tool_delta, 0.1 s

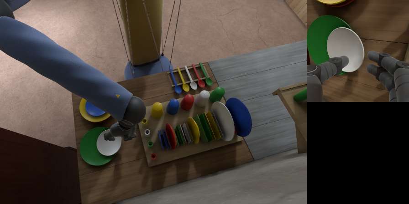R -160 848 174, -29 95 -8, 92 30 25, 38, tips 0 -31 176, 15 29 178, -15 30 178. Base. Camera 927, 1 92 39, 100 -1 0

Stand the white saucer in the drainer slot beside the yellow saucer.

R500503510500500500494t500504500i500495500m500495500 B500500500
